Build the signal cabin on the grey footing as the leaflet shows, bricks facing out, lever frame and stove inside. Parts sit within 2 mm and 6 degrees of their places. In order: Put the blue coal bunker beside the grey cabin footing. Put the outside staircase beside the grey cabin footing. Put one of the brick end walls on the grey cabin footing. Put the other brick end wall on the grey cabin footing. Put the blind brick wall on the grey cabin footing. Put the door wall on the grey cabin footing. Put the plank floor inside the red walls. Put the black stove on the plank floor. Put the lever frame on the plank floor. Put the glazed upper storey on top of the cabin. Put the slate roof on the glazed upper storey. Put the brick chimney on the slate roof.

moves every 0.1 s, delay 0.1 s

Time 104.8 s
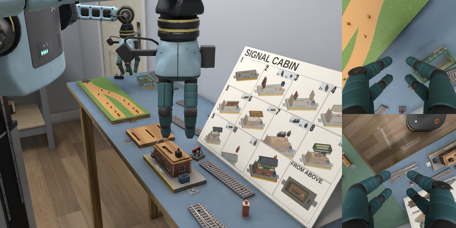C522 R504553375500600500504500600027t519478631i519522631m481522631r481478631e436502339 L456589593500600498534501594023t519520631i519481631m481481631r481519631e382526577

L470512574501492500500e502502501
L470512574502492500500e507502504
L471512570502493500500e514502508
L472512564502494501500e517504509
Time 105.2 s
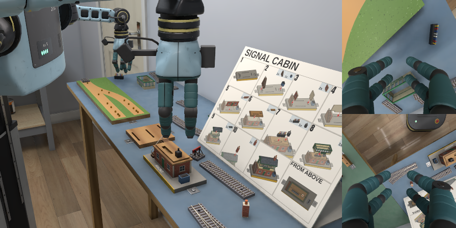C522 R504553375500600500504500600027t519478631i519522631m481522631r481478631e436502339 L447593618500600498525502597023t519520631i519481631m481481631r481519631e383527577

L475511553502495501500
L480509541502496500500
L486505525
hold
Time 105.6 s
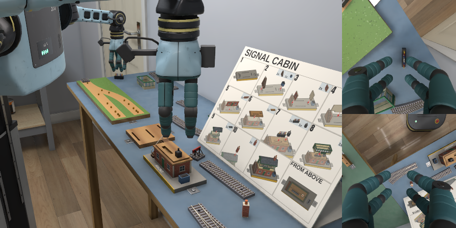C522 R504553375500600500504500600027t519478631i519522631m481522631r481478631e436502339 L440597635500600498519502598023t519520631i519481631m481481631r481519631e388528580

hold
hold
L499499500
hold
L503501499i500499500m500499500r500501500
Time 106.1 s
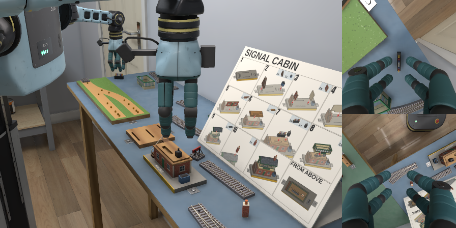C522 R504553375500600500504500600027t519478631i519522631m481522631r481478631e436502339 L439597637500600499519501598023t519520631i519481631m481481631r481519631e389528580

L510504498
L514509497501500500500
L514514497
L509518497
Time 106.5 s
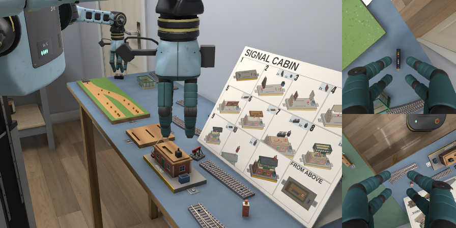C522 R504553375500600500504500600027t519478631i519522631m481522631r481478631e436502339 L441599636500600500519500598024t519520631i519480631m481480631r481520631e391528581

L504519498
L500516499
hold
hold
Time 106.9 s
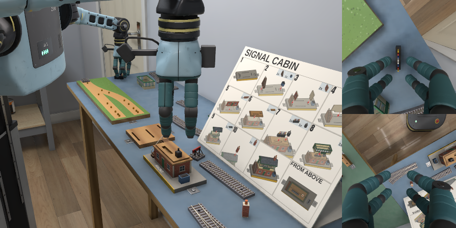C522 R504553375500600500504500600027t519478631i519522631m481522631r481478631e436502339 L444605636500600500519500598024t519520631i519480631m481480631r481520631e393529582

L499500499
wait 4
L499499498
hold
L499499498
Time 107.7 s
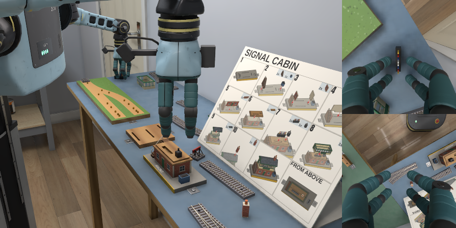C522 R504553375500600500504500600027t519478631i519522631m481522631r481478631e436502339 L444606636500600500519500598024t519520631i519480631m481480631r481520631e394529582

hold
hold
Lt500494500i500505500m500505500r500495500
hold
Lt500494500r500495500
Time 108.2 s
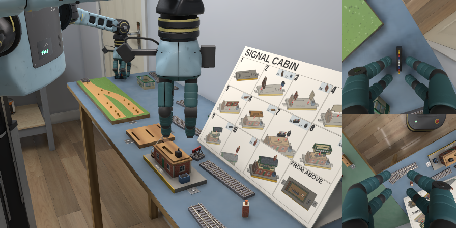C522 R504553375500600500504500600027t519478631i519522631m481522631r481478631e436502339 L444606636500600500519500598020t519517631i519481631m481482631r481518631e393529582

Lt500494500i500505500m500505500r500495500
Lt500494500i500505500m500505500r500495500
Lt500494500m500505500r500495500
Lt500494500i500505500m500505500r500495500
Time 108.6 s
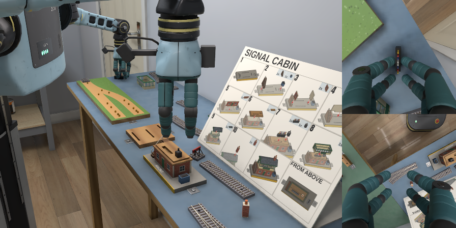C522 R504553375500600500504500600027t519478631i519522631m481522631r481478631e436502339 L444606635500600500519500598007t519510632i519487631m481487631r481512631e393529582

Lt500500499i500499500m500505500r500495500
Li500500499m500505500r500495500
Li500500499m500505500r500495500
Lt500496499i500505499m500502499r500498499
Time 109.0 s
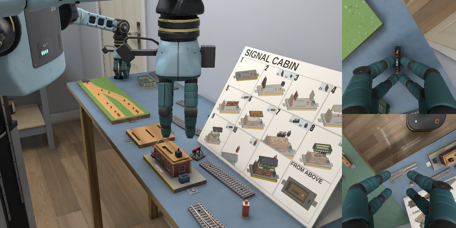C522 R504553375500600500504500600027t519478631i519522631m481522631r481478631e436502339 L444606635500600500519500598008t519510631i519486631m481492631r481507631e393529582

Lt500492498i500510497m500506497r500494497
Lt500491497i500512496m500508495r500492495
hold
Li500512495
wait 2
